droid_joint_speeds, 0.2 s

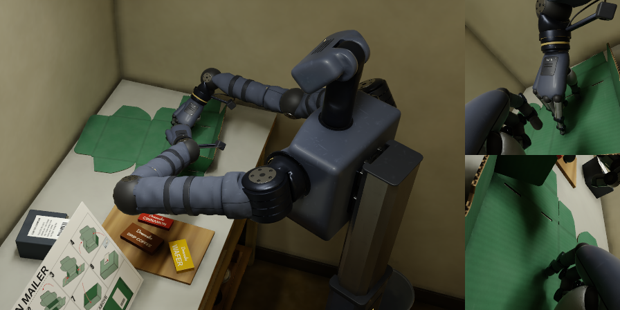R joints 52 12 -32 39 71 -74 -103, 662 -137 15, 28 5 -96, -16 99 0, 54, tips 9 1 125, 12 96 125, 6 44 73, -10 41 64, -22 39 58. L joints 73 29 -103 101 7 -37 80, 563 -30 100, 31 -24 -92, -73 56 -39, 27, tips 16 -17 116, 16 -75 116, 6 -43 72, -10 -40 64, -21 -39 58. Torso joints 780. Base. Camera -499 1075 1486, 45 -58 -68, -76 -64 4

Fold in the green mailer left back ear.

[-0.01, 0.01, 0.00, 0.02, 0.00, 0.00, 0.00, 0.39, 0.000, 0.000, 0.000, 0.000, 0.000, 0.000, 0.000, 0.000, 0.000, 0.000, 0.000, 0.000, 0.000, 0.000, 0.000, 0.27, 0.02, -0.24, -0.34, 0.83, 0.00, -0.28, 0.65, 0.002, -0.005, -0.007, 0.001, 0.004, -0.005, 0.000, 0.000, 0.000, 0.000, 0.000, 0.000, 0.000, 0.000, 0.000, 0.000, 0.000, 0.000, 0.00]
